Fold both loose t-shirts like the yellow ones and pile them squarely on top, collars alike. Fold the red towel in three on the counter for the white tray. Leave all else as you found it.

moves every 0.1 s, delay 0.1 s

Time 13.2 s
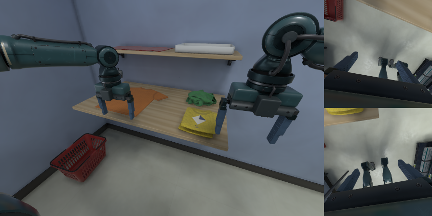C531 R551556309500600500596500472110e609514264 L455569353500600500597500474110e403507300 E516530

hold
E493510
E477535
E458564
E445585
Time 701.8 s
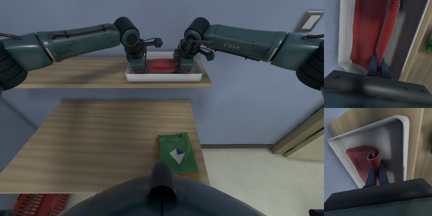C546 R518572385486584553500554416008e583527307 L480572384514584552500553415008e416528306 E500545

hold
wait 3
R500501499 L500500500499500500500
hold
hold
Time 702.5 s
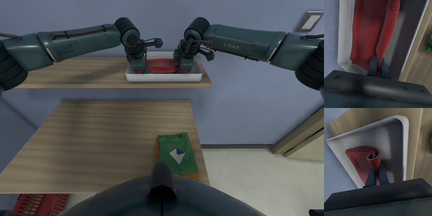C546 R518573385486584552500553415008e583528307 L480572384514584552500553415008e416528306 E500545

hold
R500500501500500500497
R500499501501499500503 L500500501500500500503
R500499502 L500499502
R501499502500500501508 L500499503501500500510
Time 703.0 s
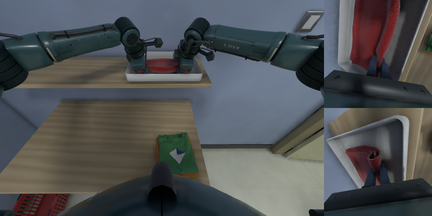C546 R518572385486584553501554416012e583528307 L480572384514584552500553415012e416528306 E500545

R500498502 L500499503
R500498502500500500508 L500499502500500500508
R499498501 L500498501
R500498500499500500507 L500498500499500500507
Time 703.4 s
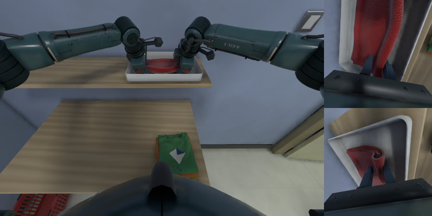C546 R518572386485584553500553416028e583528307 L480572385514584553500553415028e417528306 E500545

R500498500497500500500 L500498499497500500500
R500498499496500500505 L500498499496500500505
R500498498496500500500 L499498499496500500500
R500498497496500500500 L500498498496500500500
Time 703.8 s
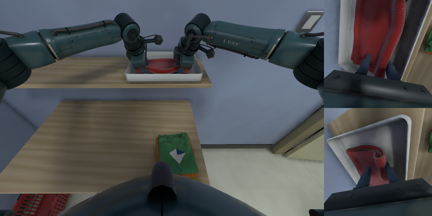C546 R518571385485586549501550413040e581527308 L480571385514586549500549413040e418527307 E500545

R500496497497500500500 L500496496
R500494496498500500504 L500494495498500501504
R500492494 L500492494
R500491494499500500500 L500491494499500500500
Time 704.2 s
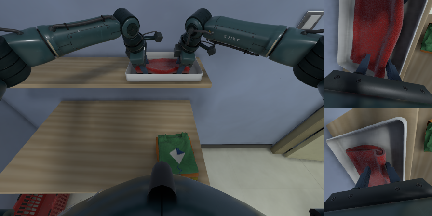C546 R518569384485588546500546411044e581526308 L480569383513588546500546411044e418526307 E500545

R501489494 L500489494
R500487495500500500503 L500487495500500500503
R500485496501500500500 L500486496501500500500
R500484496502500500500 L500485496502500500500
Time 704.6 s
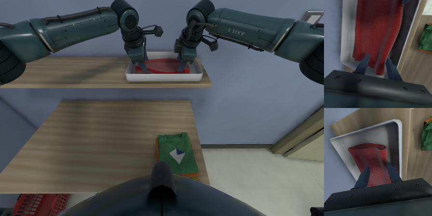C546 R518564381485588546501546411047e582524307 L480564381513588546500546411047e418524306 E500545

R500484495502500500500 L500483495502500500500e496489496
R500484495502500500504 L500483495502500500504e497488496
R500485495 L500485495
R500485494 L499486494
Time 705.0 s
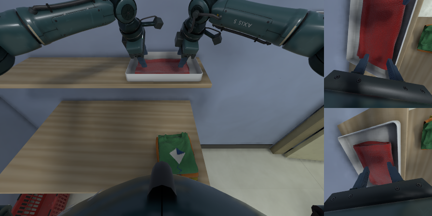C546 R518557379485586548501549413051e583521306 L480557379514587548500549413051e416520305 E500545

R500486493 L499486493
R500486493501500500503 L500486493501500500504
R500487492 L501487492
R501488491 L500488491
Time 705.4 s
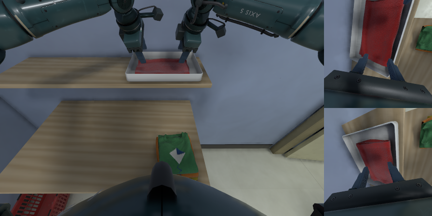C546 R518551376485586549501550413054e584518305 L480551376513586549500549413055e415517303 E500545

R500488490 L500488490
R500488489501500500504 L500488489501500500503
R500489488 L500489488
R500489489 L500489488
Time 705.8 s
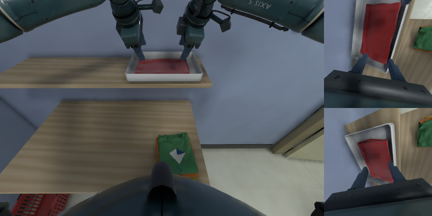C546 R518546372485586550501550414058e586515303 L480546372513586550500550413058e413515302 E500545

R500490489 L500490489
R500492490 L499492491
R500494492 L500494493
R500495495 L500496495500500500503
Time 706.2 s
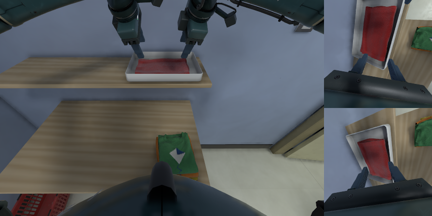C546 R518542367485585550501550414058e588513301 L480542367513586550500550414058e412513300 E500545

L500498497
hold
hold
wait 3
R501499496500500500504 L499499496
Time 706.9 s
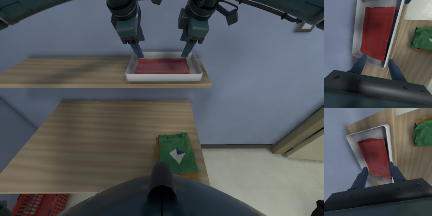C546 R518541366485585550501550414058e588512301 L480541366513586550500550414061e411512300 E500545

R503498491499500500509 L497499491499500500506
R505497485 L495497485498500501500
R507497481498501499506 L493496481498499501509e490493492
R509496477498501498500 L491496477498499501500
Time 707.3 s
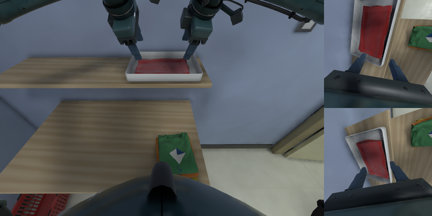C546 R520540362486586549501549413071e591512300 L479540362513587548500549413071e409512299 E500545

R510495474498501498507 L490496474498499501507
R509495473497501499500 L490496473498500502500
R510495473497501499506e512493489 L490495472497500502506
R510495472497500499500 L490495472497499501500
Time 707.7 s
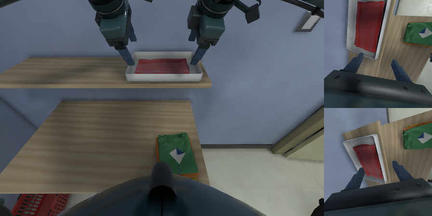C546 R524539351488588546500546411084e596510296 L475539351511588546500547412084e404510295 E500545

R510495472497500498507 L490496473497499501507
R510495473497501498500 L489496473497499502500
R510495474498501499505 L490495473497499502504
R509496475498501499500 L491496476e490494489
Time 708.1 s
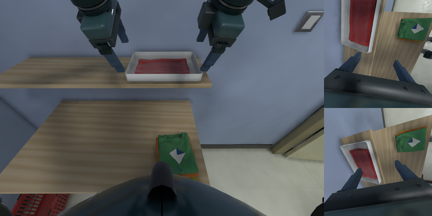C546 R529536339491590543501543410097e601508291 L470536339508590543500543410097e399508290 E500545

R508497478498501499500 L492496479498500501503
R505497484498500499500 L494497484
R504498490 L496499489
R502499495499500499500 L498500495499499500500
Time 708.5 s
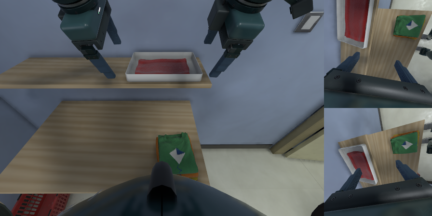C546 R532535331492591541501541409098e604507288 L467535331507591541500541409100e395507286 E500545

hold
hold
L500500500
hold
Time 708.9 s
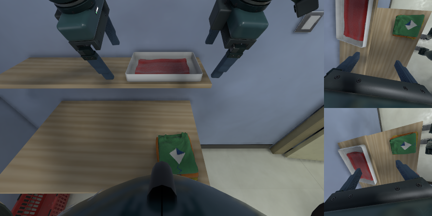C546 R532535330493591541501541409098e605507288 L467535330507591541501541409100e395507286 E500545

hold
hold
hold
hold
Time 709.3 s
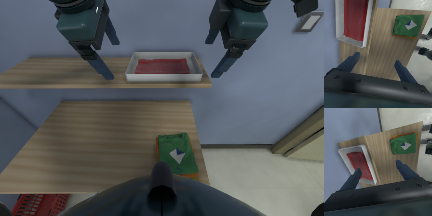C546 R532535330493591541501541409098e605507288 L467535330507591541501541409100e394507286 E500545

hold
hold
hold
hold
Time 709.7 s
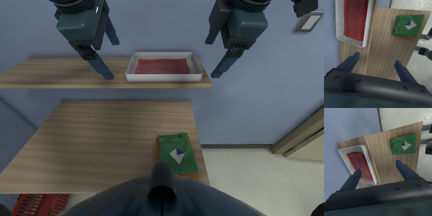C546 R532535330493591541501541409098e605507288 L467535330507591541501541409100e394507286 E500545

done
